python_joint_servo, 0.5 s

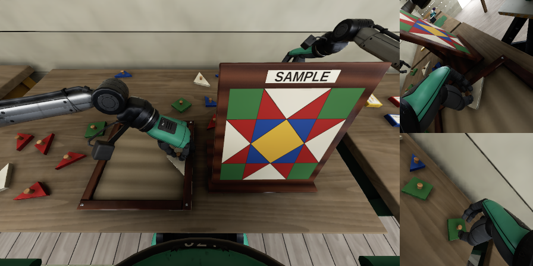R joints 92 52 -78 62 86 -54 -5, 698 -372 61, 0 0 -100, 97 23 -1, 28, tips 15 25 125, 24 68 125, 6 68 125, -10 40 67, -22 39 60. L joints 90 61 -87 133 100 -56 -30, 334 61 41, -4 1 -100, 10 100 0, 9, tips 14 -32 125, 24 -54 125, 6 -58 125, -10 -42 58, -22 -41 52. Torso joints 174. Base. Head 0 44. Camera 171 0 404, 55 0 -83, 0 -100 0
right.servo_j([1.614, 0.907, -1.363, 1.078, 1.495, -0.945, -0.090])
right.gripper.move(0.028)
right.move_thumb(0.015, 0.025, 0.125)
right.move_index(0.024, 0.068, 0.125)
right.move_middle(0.006, 0.068, 0.125)
right.move_ring(-0.010, 0.040, 0.067)
right.move_little(-0.022, 0.039, 0.060)
left.servo_j([1.577, 1.072, -1.526, 2.315, 1.743, -0.974, -0.520])
left.gripper.move(0.009)
left.move_thumb(0.014, -0.032, 0.125)
left.move_index(0.024, -0.054, 0.125)
left.move_middle(0.006, -0.058, 0.125)
left.move_ring(-0.010, -0.042, 0.058)
left.move_little(-0.022, -0.041, 0.052)
torso.move(0.174)
base.move(0.000, 0.000, 0.000)
head.move(0.000, 0.771)

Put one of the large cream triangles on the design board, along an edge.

right.move_index(0.024, 0.067, 0.125)
right.move_little(-0.021, 0.039, 0.060)
left.servo_j([1.624, 1.071, -1.470, 2.318, 1.793, -1.017, -0.472])
left.gripper.move(0.032)
left.move_thumb(0.015, -0.023, 0.124)
left.move_index(0.024, -0.069, 0.125)
left.move_middle(0.006, -0.068, 0.125)
left.move_ring(-0.010, -0.041, 0.062)
left.move_little(-0.022, -0.039, 0.057)
